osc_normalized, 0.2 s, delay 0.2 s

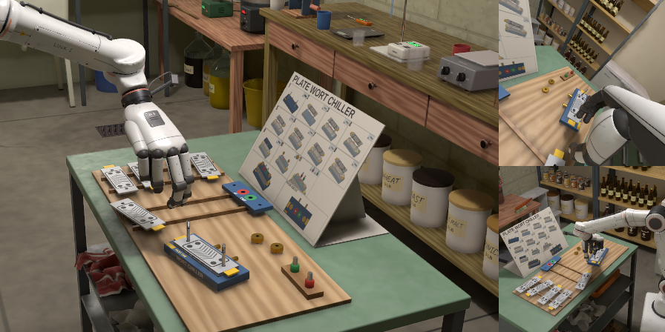R 542 -222 126, 0 -1 -100, -17 -98 1, 57, tips 21 27 176, 34 105 178, 9 106 178, -14 57 94, -30 55 85. Base. Camera -363 -1322 806, 66 63 -40, 70 -72 3

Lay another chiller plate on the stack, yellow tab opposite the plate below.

[0.009, 0.109, -0.033, -0.004, 0.012, -0.367, 0.17, 0.000, 0.000, 0.000, 0.000, 0.000, 0.000, 0.000, 0.000, 0.000, 0.000, 0.000, 0.000, 0.000, 0.000, 0.000, 0.000, 0.000, 0.000]
